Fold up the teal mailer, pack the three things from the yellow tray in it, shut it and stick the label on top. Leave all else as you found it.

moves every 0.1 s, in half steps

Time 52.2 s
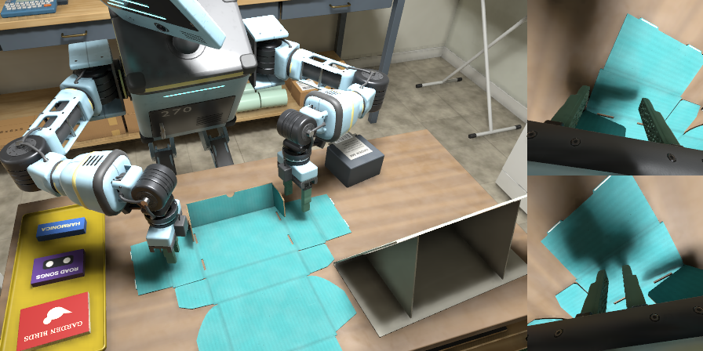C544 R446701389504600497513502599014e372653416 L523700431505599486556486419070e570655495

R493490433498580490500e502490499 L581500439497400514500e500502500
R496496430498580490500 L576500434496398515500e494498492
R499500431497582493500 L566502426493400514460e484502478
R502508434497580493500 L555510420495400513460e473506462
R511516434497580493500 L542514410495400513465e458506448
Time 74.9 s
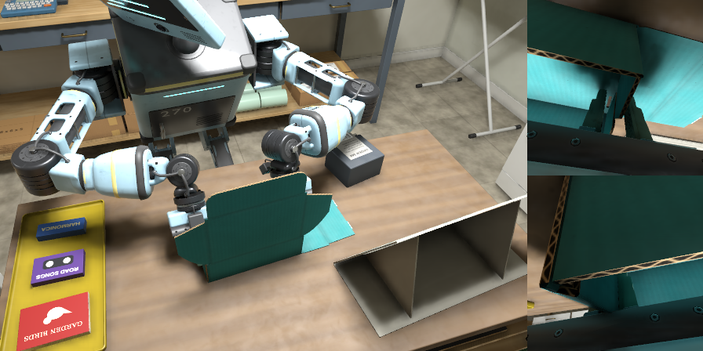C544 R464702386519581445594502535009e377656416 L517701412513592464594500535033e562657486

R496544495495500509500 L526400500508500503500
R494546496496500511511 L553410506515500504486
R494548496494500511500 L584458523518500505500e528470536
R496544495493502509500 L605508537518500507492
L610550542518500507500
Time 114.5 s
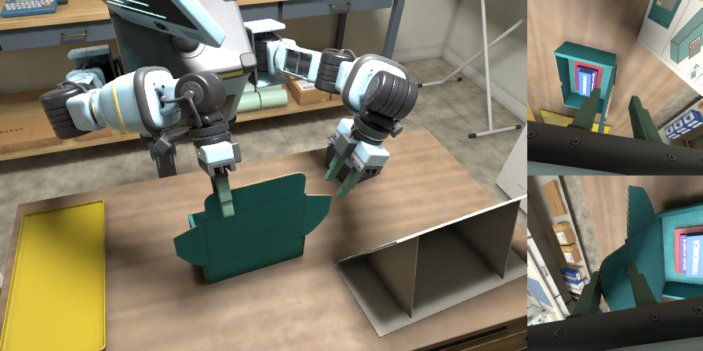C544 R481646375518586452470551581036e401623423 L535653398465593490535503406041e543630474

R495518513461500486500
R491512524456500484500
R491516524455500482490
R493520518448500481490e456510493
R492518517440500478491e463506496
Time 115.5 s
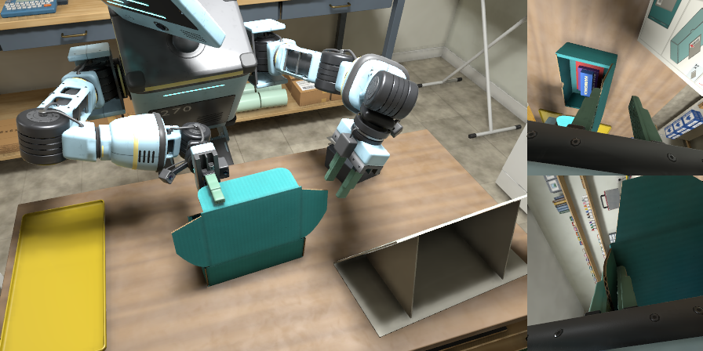C544 R477652385535491407503600492008e385635418 L535653398465593490535503406041e543630474

R497504508458500483500
R500502504482500493540
R499490494515502504540e488504498
R498476486547502519539e469500498
R496466485566502526522e466504497
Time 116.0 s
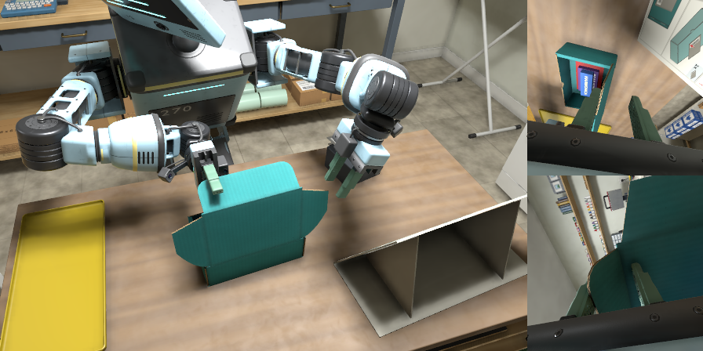C544 R476648384534502406499600502053e384639417 L535653398465593490535503406041e543630474

R461478471573500527500e455520497
R417496449578500530486e434530498
R416512447582492523500e448522501
R451518467585486511500
R479516483580484505500
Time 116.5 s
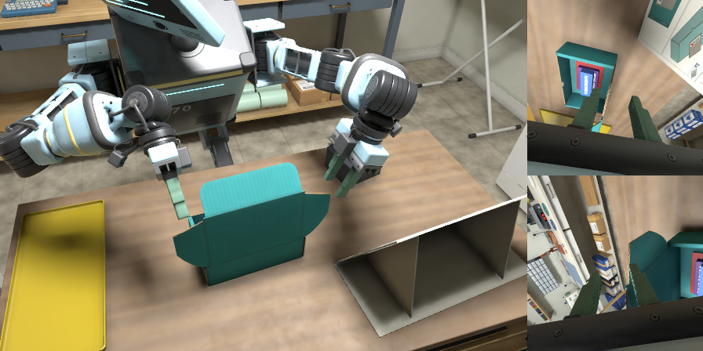C544 R461648374532566432480575564040e374643417 L535652398466593490535502406041e543630474

R486514488573486503500
R483512490569486503500
R482510493562488502500
R486510497551490502500
R488510498547492504500
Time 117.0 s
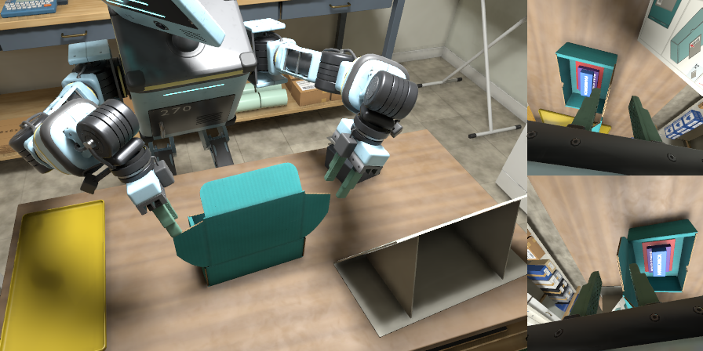C544 R457652371536593492468520592040e384640417 L535653398466593490535503406041e543630474

R486508497545492504500
R490506498529496503500
hold
hold
hold
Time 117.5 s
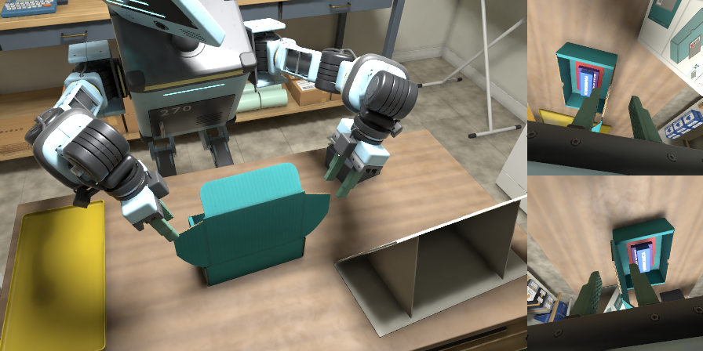C544 R455653371535593510465503594040e392637418 L535653398465593490535503406041e543630474

hold
hold
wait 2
R506512498500496500500 L493510505495500498500
R514522496497494499500 L485522511489500496500
R516528497497494499496 L485528511489500496495
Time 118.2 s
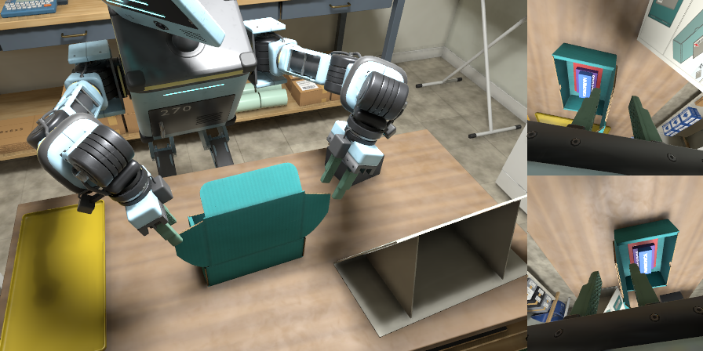C544 R457656371535593509462505593040e393638418 L533656399468593485535497406041e549634477

R513530501 L486530502
R510530502500500500494 L487530495498500501492
R509526501 L491526493
R507518501500500500469 L495518498500500500470
hold
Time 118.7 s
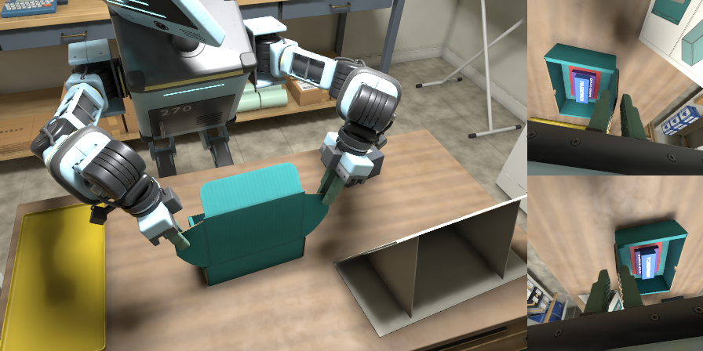C544 R460662371535593510462505592009e393642417 L530662398468593483535495406009e553639479

hold
hold
R498500505500516500500 L496500506500486500500
R493500518501544497500e444518491 L490500517499458503500
R494500531501564497500 L483502527499436503500e550508546
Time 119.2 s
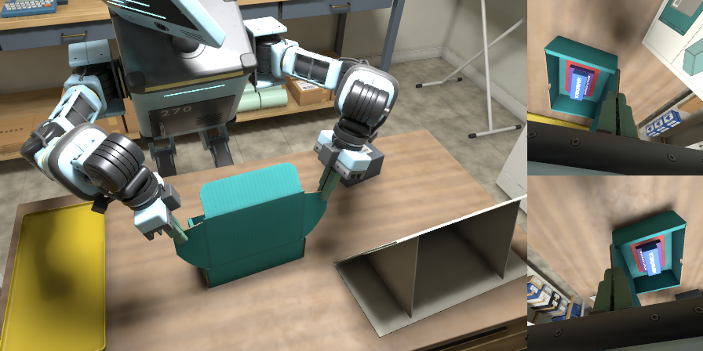C544 R459662374537593502483505598002e387645416 L529662401472593476554495416002e557641482

R496500537501574497500 L478502529499426503500
R501500539503578497500 L475500528500422504500
R505500537503580497500 L471500523500420504500
R511500536503582497500 L467502519500418504500
R515500535503582497500 L465502515500418504500
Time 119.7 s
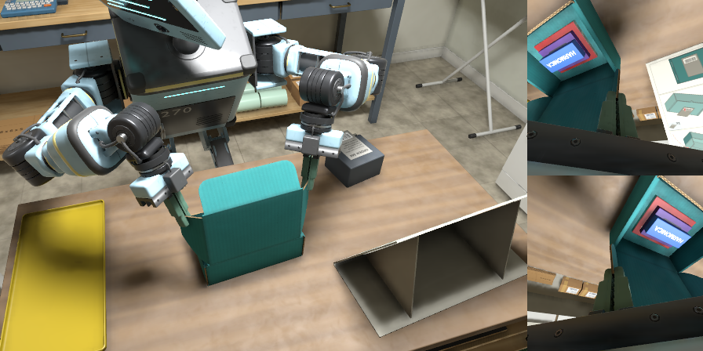C544 R460663384532592476556503583002e377649416 L522663408493592461597497477002e564640490

R521500534503586497500 L464502511500416504500
R525500533500586496500e544480501 L460502508497414503500e467472469
R520508537488574488500e527488502 L461510515483424501500
R512516543472558481500e503490501 L464518522465442495500
R500530546459536476500e476504500 L470532532454464489500
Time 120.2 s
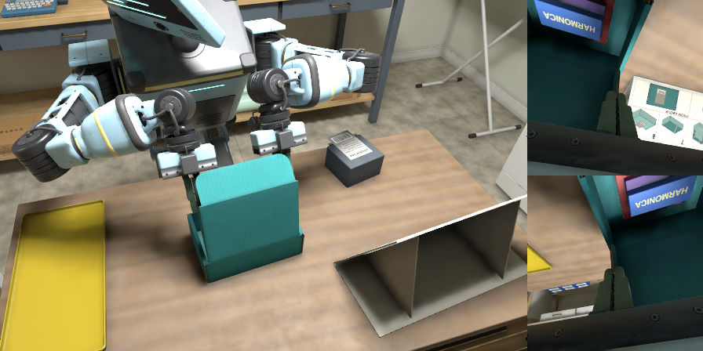C544 R464665394518582446596499529002e383645416 L512665412523582448590502543002e559635485

R491540545450516474500e470522500 L477540538445484484500
R487548540444506476500 L482550538443494479500
R486552534443502479500 L486552534444498476500
R490550526450500480500 L490550526449500478500
R493544520457498481500 L491544519456500484500
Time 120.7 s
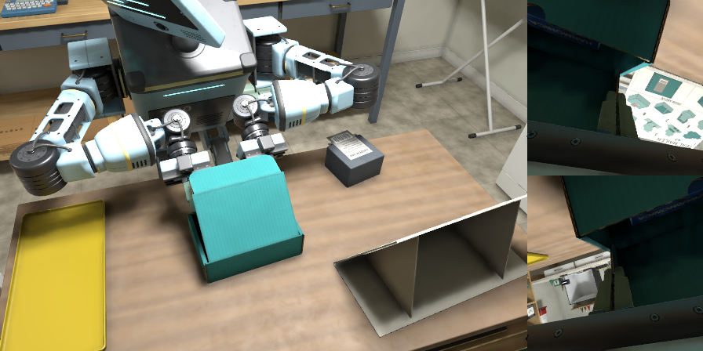C544 R461678403529540413596491528002e376656416 L508678421537540416589509544002e561645485

R497532512471498489500e503530503 L494532511469500489500
R499520507482500493500e504514500 L495518504482500493516
L498508501
R501504502
L500500500
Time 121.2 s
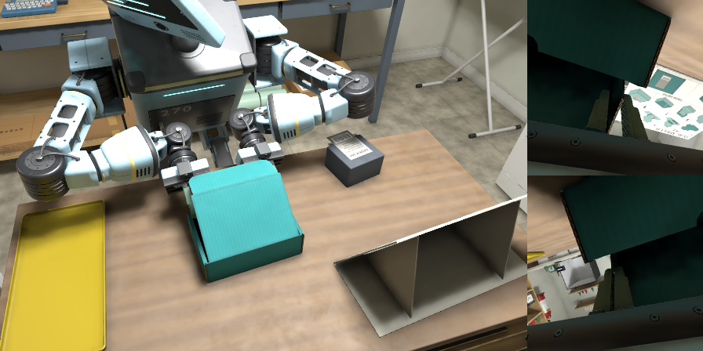C544 R460682405531527409595490529002e377661417 L507682423539528412590510543018e560651483

L499498503
L493494520506502499500e503486501
L491488539513506501500
L507490541533506510500
L528494534552506519500e550468561
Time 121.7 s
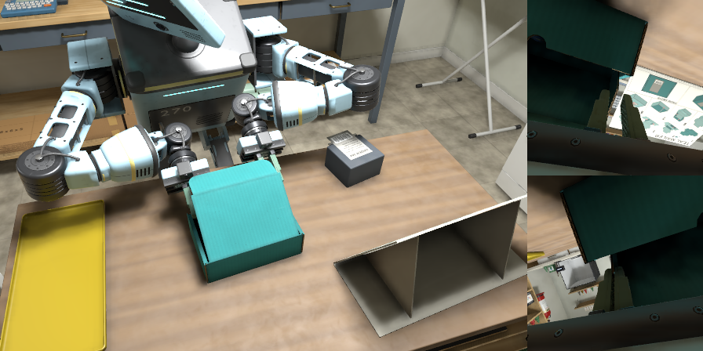C544 R460682405531527409595490529002e377661417 L508681430534545418591507541018e563648486

L535496526558512514500
L530498520557520506500
L529500516555524500500
L529496516552528499500
L515472509555540496500
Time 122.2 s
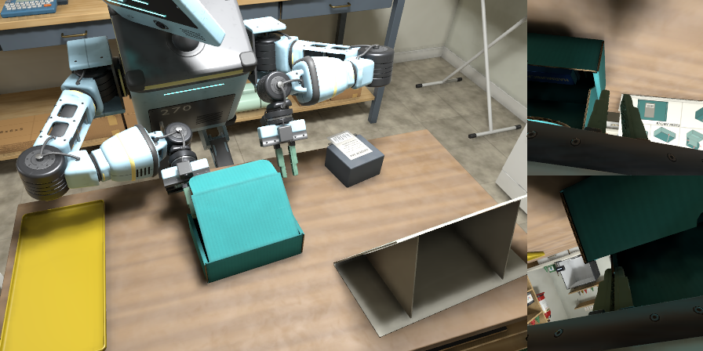C544 R460682405531527409595490529002e377660417 L516679435517583447598492520018e573640501

L498442501558556493500
L489424496561568491500
L489418496564572492531
L481444486556574498500
L468484472542572510540
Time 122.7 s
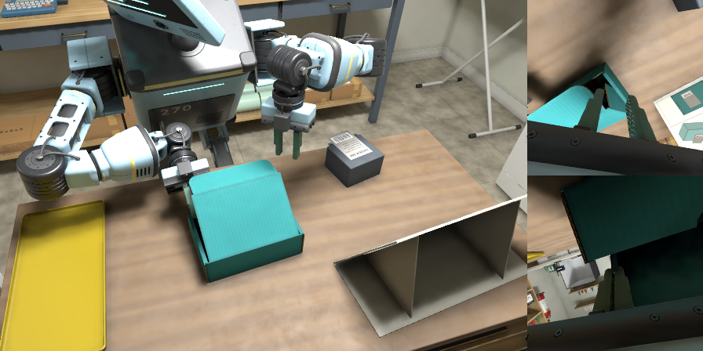C544 R461682405531527409595490529002e377660417 L512661432500600492587496451039e563629492

L465508465536570517540e448496446
L466512462532570519540e439478450
L466508460530570520540e426478445
L466506460532570519535e410480443
L446514465521550513500e408488444
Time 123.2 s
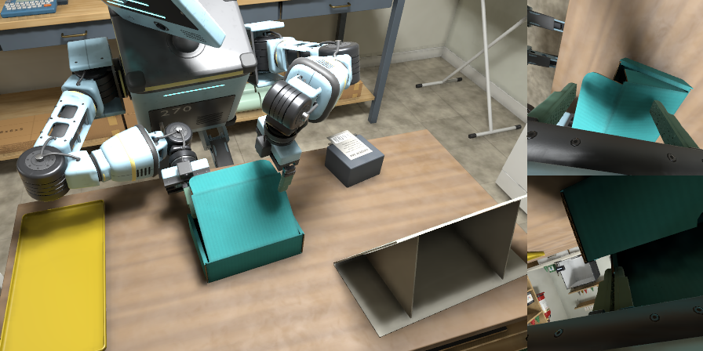C544 R461682405531527409595490529002e377661417 L502663422488595528539530413110e544625476

L415526469e422502455
L429524481
L468510492
hold
L503500501500500500500
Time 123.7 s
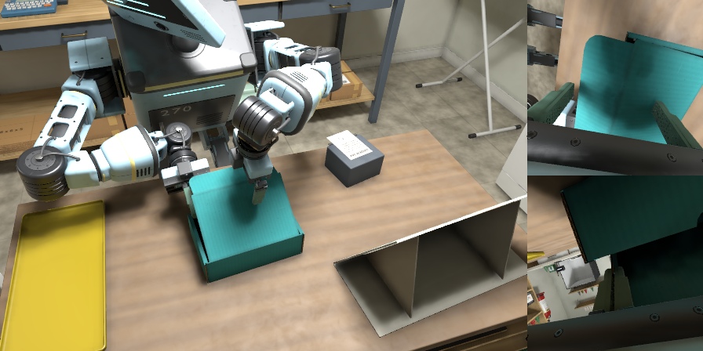C544 R461682405531527409595490529002e377661417 L490667419489595529535531411110e532626470

L502500499
hold
R500500500500500500516 L500500500500500500493
L498504501497500499500
L497508499495500498500
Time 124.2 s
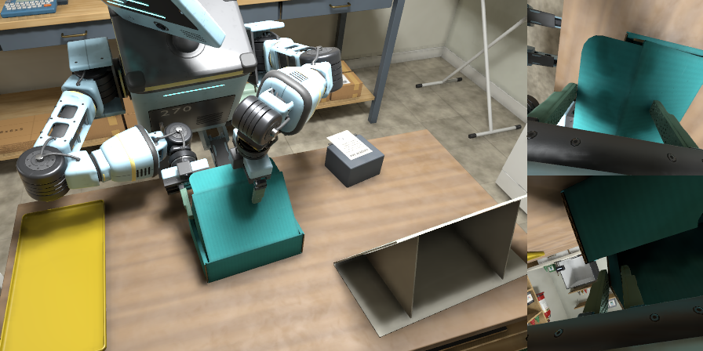C544 R460682405531527409595491529018e377661417 L490667419489596528535530411103e532626470

R494496511503498503500 L496512500495500498500
R485490526509494507500 L495516498495500498500
R473488523525494513500 L495516498496500500500
R459492507547496519500e447468503 L496514500496500500497
R457496497552490525500e434460509 L497512499492500497500
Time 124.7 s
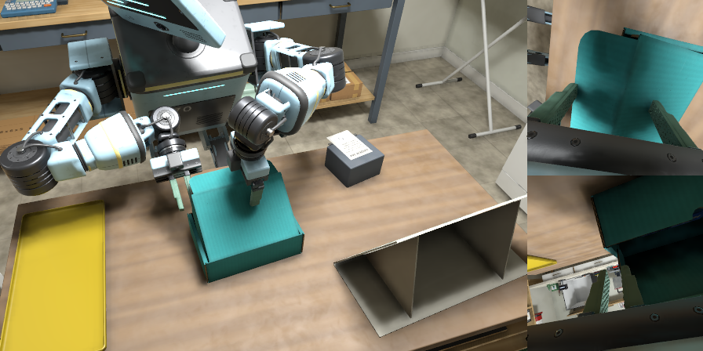C544 R454680409530553421595494532018e370657417 L489671419491597522535524410100e534627470

R462498492547482532500 L499512498489500496500
R466498493542476536500 L499508498489500496500
R467500495540474537482 L501510497489500496493
R480494474531464532500 L503508497487500495500
R501488441524448525500 L502510495485500496500
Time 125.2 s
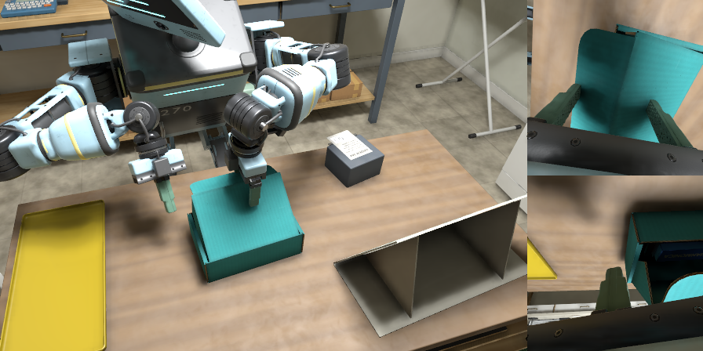C544 R446679403526584453581508558000e358649420 L489673418496599511536512408093e537625472

R519484422519438518500 L502510495485500496500
R531486419518434516500 L504510494486500493500
R537492425518436516500 L502508495489500494500
R543496433515440515500
R550500439512446512500
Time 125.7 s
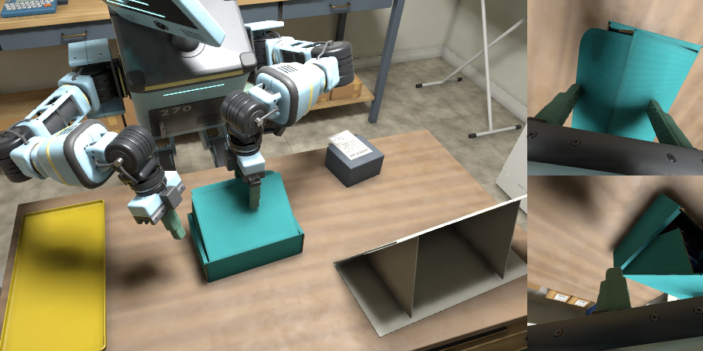C544 R456676383531594486534502594000e368647418 L489674417499600502536502407093e539624474

R566504441507454506500e596488491
R580510448504460498500e606492498 Le499494503
R591518463502462495500e613504506
R597526482501464493500e617506513
R595540507502464495500e603508521
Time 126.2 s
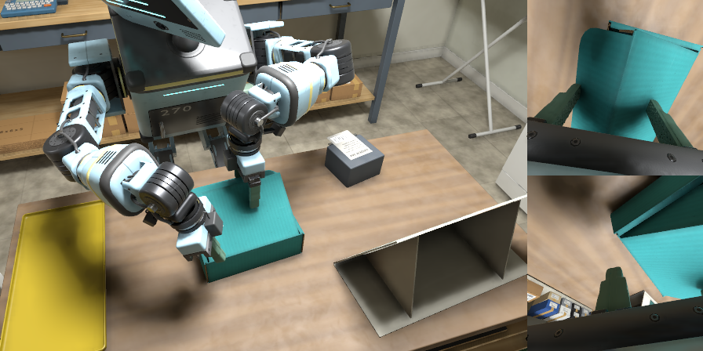C544 R476679373536593502500497600000e398647418 L489674417499600502536502407093e539624474

R591544528500464496500e591514524
R576558539499464494500
R555564542501468493500 L503502497496500500489
R525542528501482497500 L504508489487500495500
R504512515 L506514484478500490478
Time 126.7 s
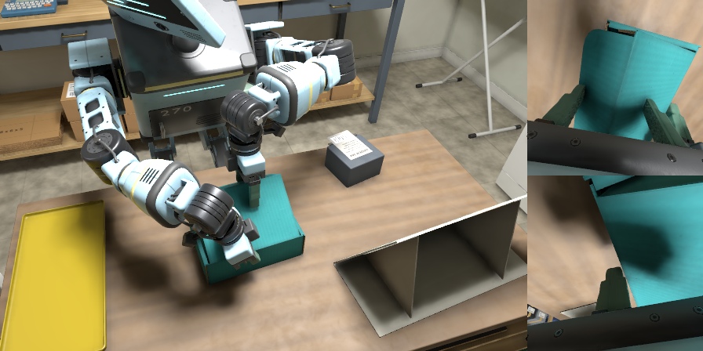C544 R494693382538591515471497596000e414653422 L490675416502600495537495407076e540624475

R498500505500500500500 L506514484476500491500
L506512484479500492489
L508510483482500493500
L505512487487500495500
hold
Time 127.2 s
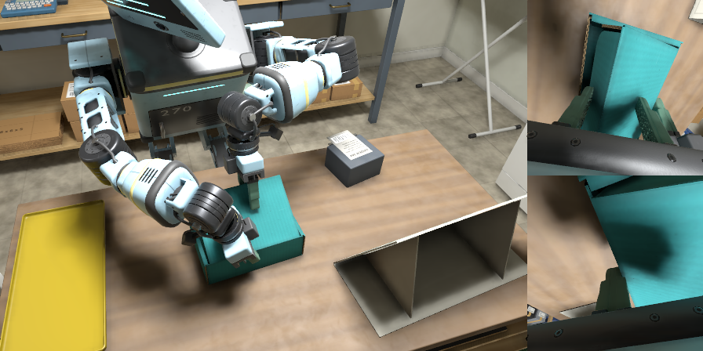C544 R494693383538591514471497596000e413653422 L491678412508598479536478409061e542623476

hold
L501506497
L502514499
L499524503500500500505e502504499
L499530507503500501500
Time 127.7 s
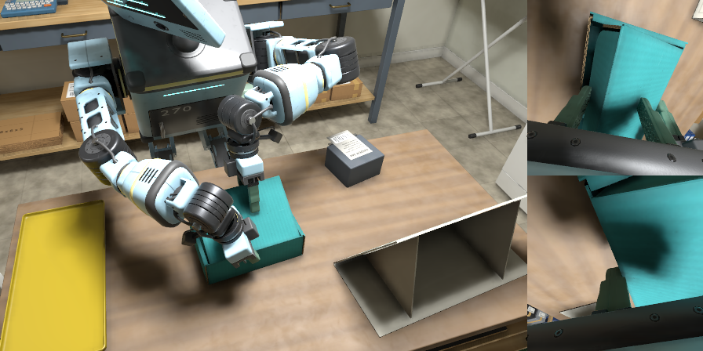C544 R494693383538591514471497596000e413653422 L491680413508598479536478409066e542623476

R497494499500500500540 L496532511510500502504
R478456483496498502540 L496532515520500507500
R454414470491496504540 L495526513529500511500
R424408465489498505530 L495528513532498514500
R399432467490498507500e417462479 L494532511532498513500
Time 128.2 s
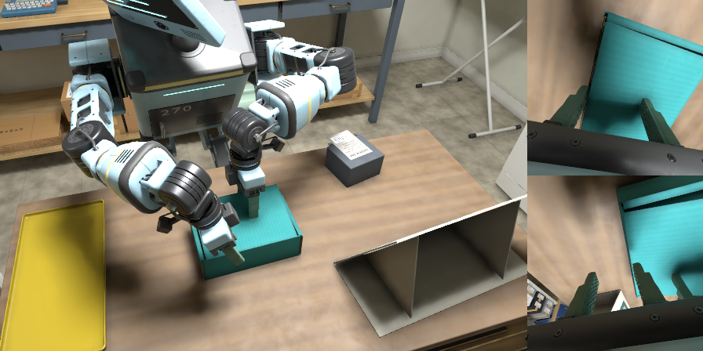C544 R484678378536593509470502595049e407646420 L490686416501600497536497407072e541629473

R387452475490498507500 L497528508525500509500
R385458491490498507500 L497518503518500507500
R398466520490498507500
R410474550491496504500 L499502503503500503490
R416482567491496504500 L499482503492500497500e504478509
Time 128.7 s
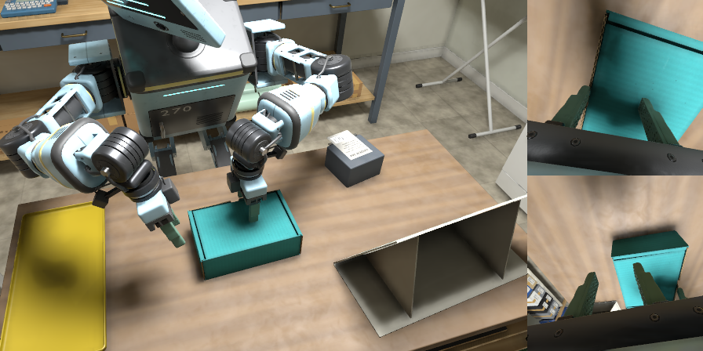C544 R453667382530595499467511594050e377643417 L489688417497600508537508407062e540632471

R411484577492498506500e392498516 L499450503474500490466e512450523
R411482586490496507500e397494523 L523444518465500489500e547450547
R410482589490496507500e403494529 L561472546467502499500e592476576
R436488564493498505500 L589494560469504505500e614498599
R475496528 L593498564470504506500e611514611
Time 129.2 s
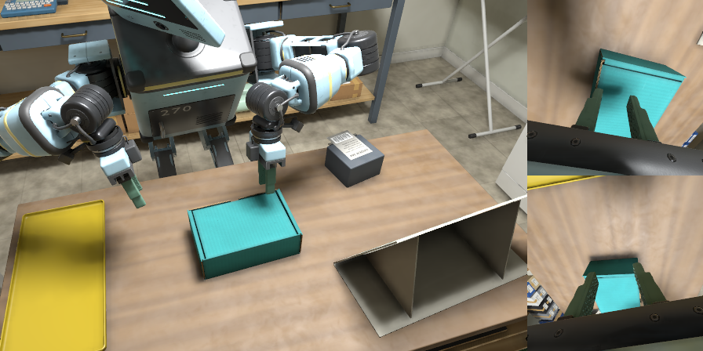C544 R432663401526596491464519592050e350642423 L503680427500597476535478409035e557624488

L589498566469502505500e601520622
L589498564469502505500e589532631
L589496566472504506500e576542641
L589496566472504506500e564554653
L589496566469504505500e544560664
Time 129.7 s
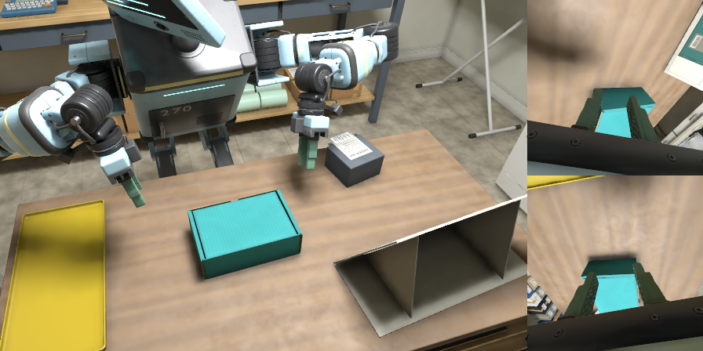C544 R432663401526596492464518592050e350643423 L528679445494586449534454418035e581634525

L589496566469502505500
L589496566469502505500
R500498500 L591496565469502505500
L592496567472502506500
L590494568472504506500e441568645
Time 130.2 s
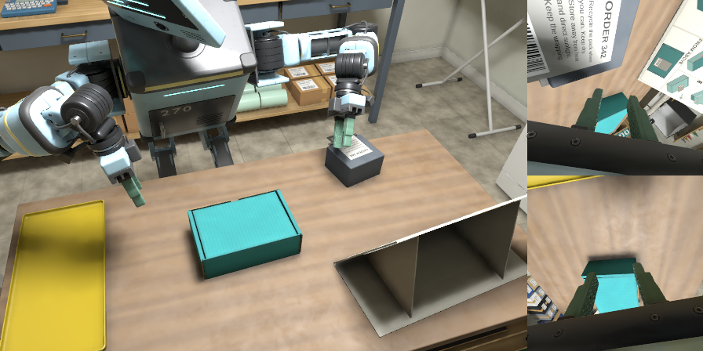C544 R432663402526596492464518592050e350643423 L550678461489569429535435432035e579654572

L567496550477502503500
L528498520489500500500
L505502502
hold
hold
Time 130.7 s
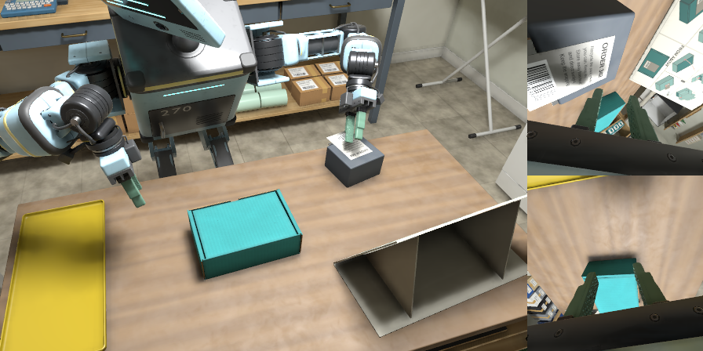C544 R432663401526596492464517592050e350642423 L559677467488561422535429439035e573660585

hold
hold
R500498500 L500500500
R501498502
hold
hold
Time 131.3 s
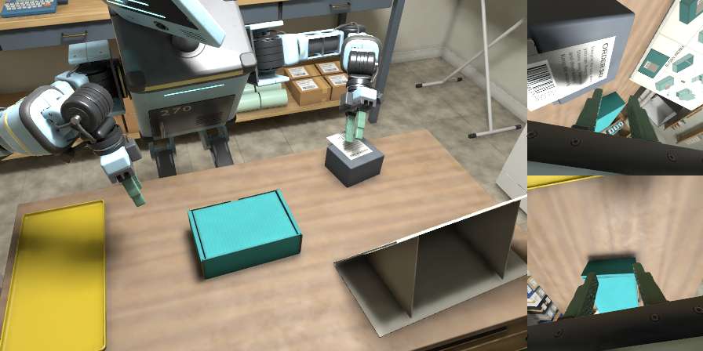C544 R432663402526596492464517592050e350642423 L559677468488561422535429439035e573660585

hold
B495500500
B482500500
B467500500
B455500500
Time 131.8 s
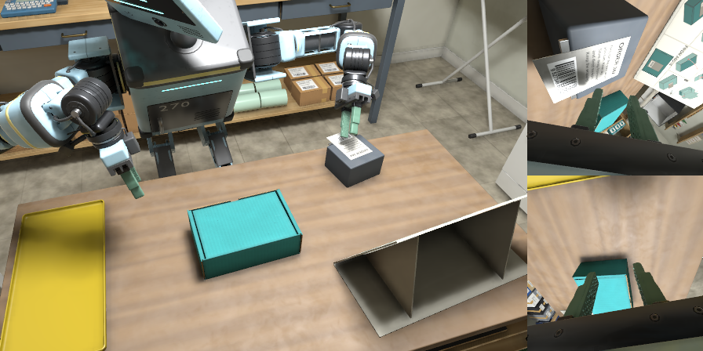C544 R429663411525596492464517592050e348642430 L556677476488561422535429439035e570660592

B449500500
L499498503 B452500500
B462500500
B477500500
hold
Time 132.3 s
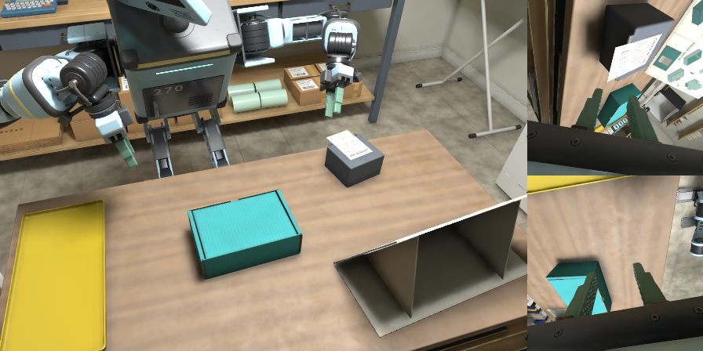C544 R421663431526596491464518592050e340642451 L548677497488561422535429439035e562660613

hold
hold
hold
hold
hold
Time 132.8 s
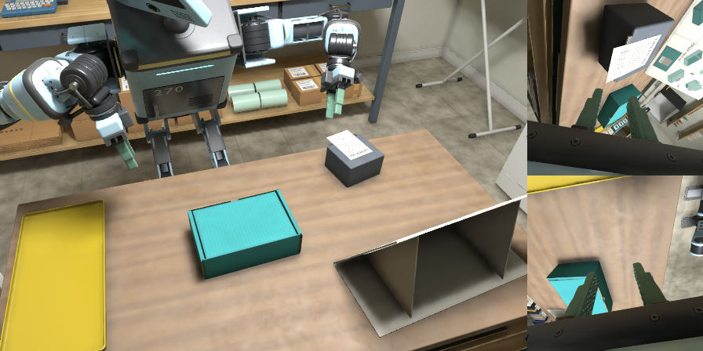C544 R422663430526596492464518592050e340642451 L549677496488561422535429439035e563660613

hold
hold
hold
L512542482500502500503
L525580463
L531562452500502500500
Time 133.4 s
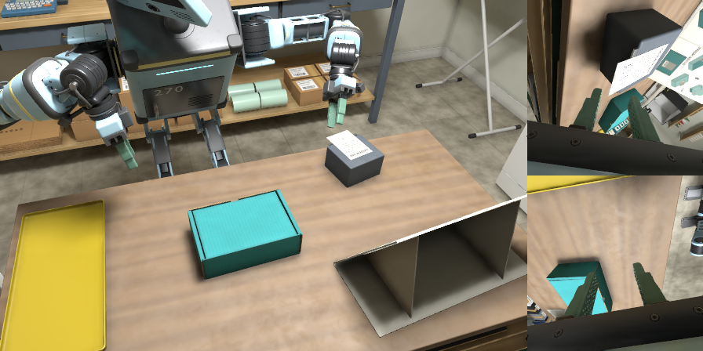C544 R422663430526596492464518592050e340642451 L551686492487561422535429438038e564659610

L530520452500502500492
L516498471500500500500
L504492494500498500469
L497484508
L495480509
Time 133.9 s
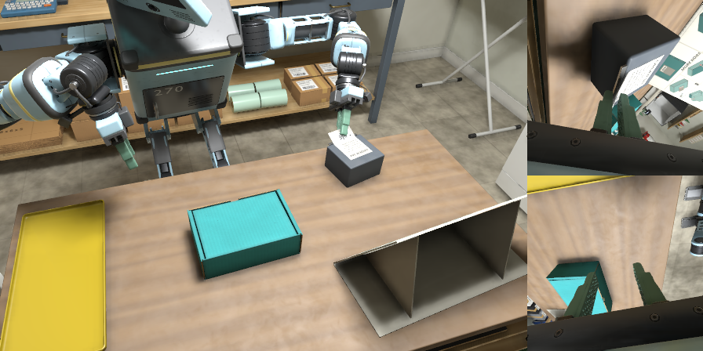C544 R422663430526596492464518592050e340642451 L555687486487561422535429438009e567656605

L491490510
hold
hold
hold
hold
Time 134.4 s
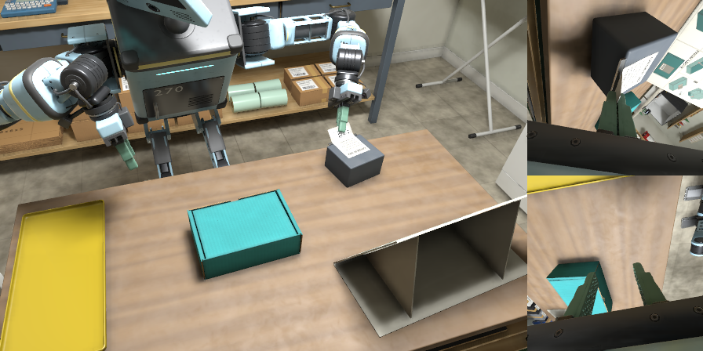C544 R422663429526596492464517592050e340642451 L554685487487561422535429438000e566657606

hold
L506478493
L509456485
L512436477
L511432476
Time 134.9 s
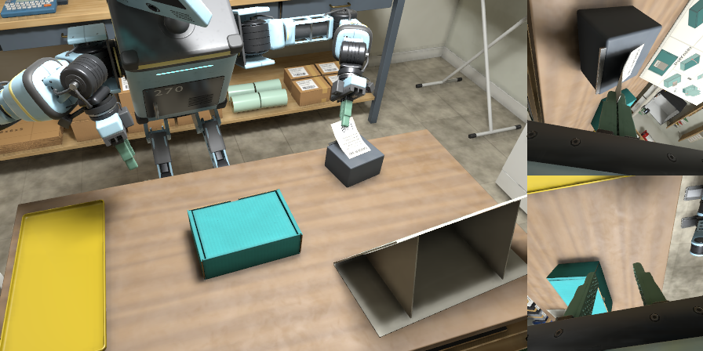C544 R422663430526596492464518592050e340642451 L556676484486561422535429438000e568655602

L510426483
R507502495499500498460 L500430485
R541510469497498488460 L467456458497502499500
R577518441494496481460 L433488426497506497500
R592524426492494477471 L418504411497506497500
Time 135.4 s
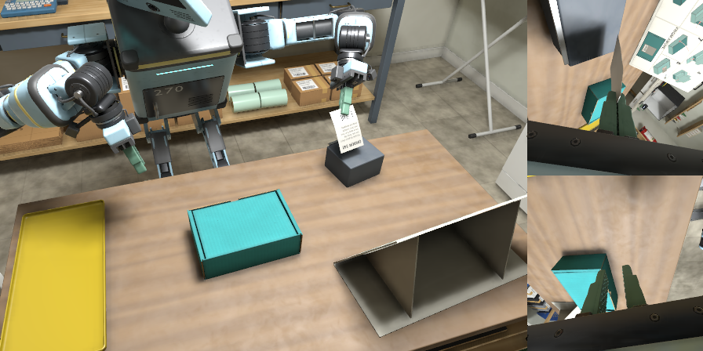C544 R430665423533594490464522591015e345645449 L549663474485561422533428438000e572648589

R596522424492494475500 L418504411496506500500e511464399
R595520427491496473500e556522484 L417502414496506500500e506462397
R595520427491496473500e560522487 L417500414495506498500
R595520427491494473500e567526489 L417502414495506498500
R595522427491494473500e573530493 L417502414495506498500
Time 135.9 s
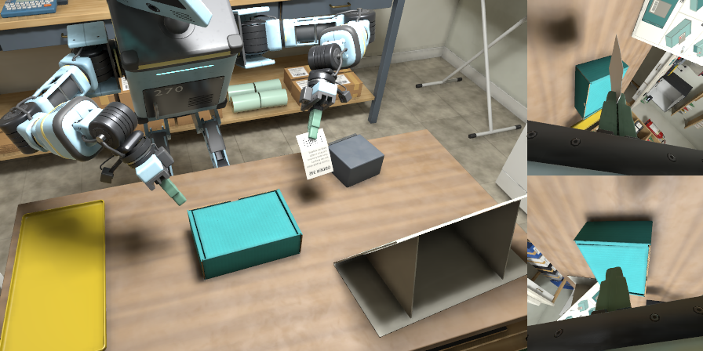C544 R456671402555583486467537587000e362651444 L526663449482558421528426439000e573639560

R595520427491496473500e579526496 L417502414
R588518432492496475500e581520500 L417502414497506499500
R553514457496498485500 L417502414495506498500
R520504485 L419500413495506498500
R501496497 L417498414495506498500
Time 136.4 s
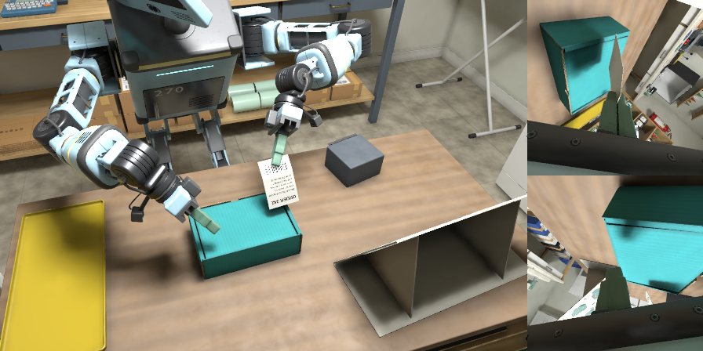C544 R474675389568572484471546584000e378656444 L503664425478556420524423440000e562635530

L417500414495506498500e437494410
L419502413e428492413
L426502419497504499500
L455502452497504499500
L488498483
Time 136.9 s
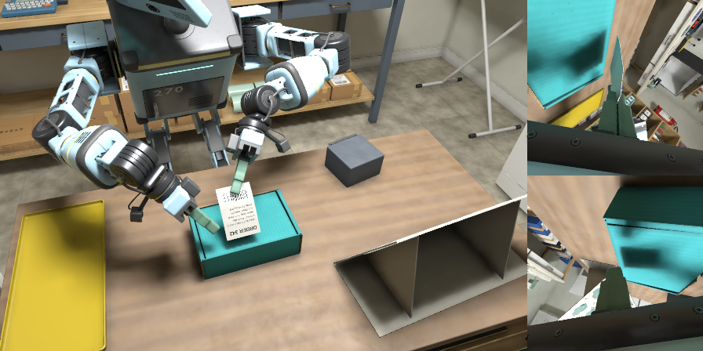C544 R473675388568572484471546584000e378656444 L483665405475554420520422441000e544635509

hold
hold
hold
hold
hold
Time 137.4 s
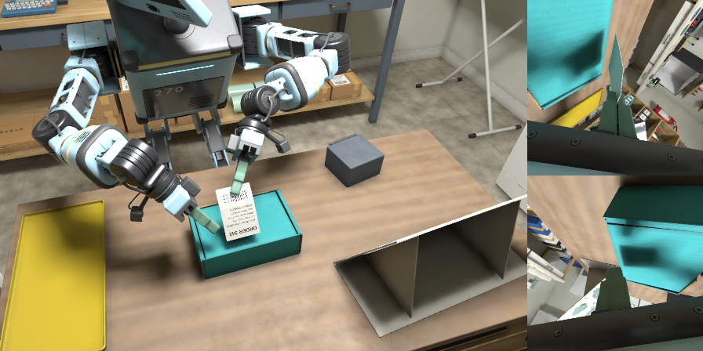C544 R473675389568572484471546584000e378656444 L483665404475553419520421442000e544635509

L502498499
R499500498
hold
hold
hold
R511500504 L497522503
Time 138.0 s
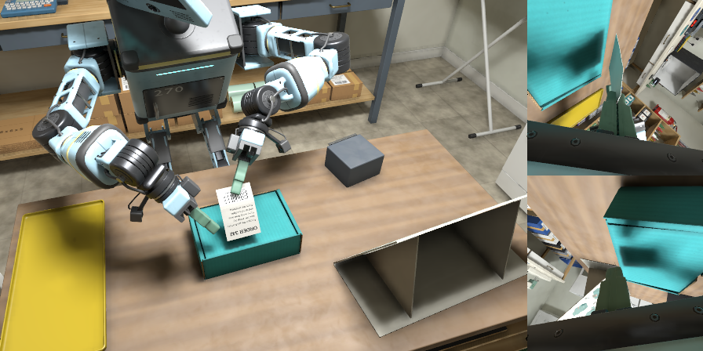C544 R473675388568572484471546584000e378656444 L483664404475553419520421442000e544635509

R521502508 L494544507
R534508514 L494552516
R542516517 L492548523
R543526519 L492546523
R538534516 L493544520
